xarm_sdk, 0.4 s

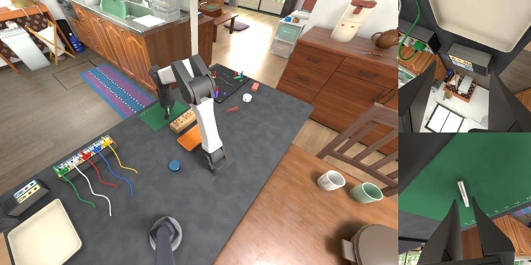R 479 -355 26, 37 -18 -91, 45 89 1, 20. L 316 340 106, 60 -33 -73, 12 94 -32, 75. Camera -105 -51 638, 45 -41 -79, -68 -73 0
right.set_servo_cartesian([479.0, -354.6, 26.0, 179.2, 24.2, 152.7])
right.set_gripper_position(231)
left.set_servo_cartesian([316.4, 339.5, 106.0, -156.2, 37.1, -172.3])
left.set_gripper_position(850)

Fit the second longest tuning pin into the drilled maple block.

right.set_servo_cartesian([481.3, -356.6, 16.6, 179.8, 24.8, 153.0])
right.set_gripper_position(0)
left.set_servo_cartesian([316.5, 339.4, 106.0, -156.2, 37.1, -172.3])
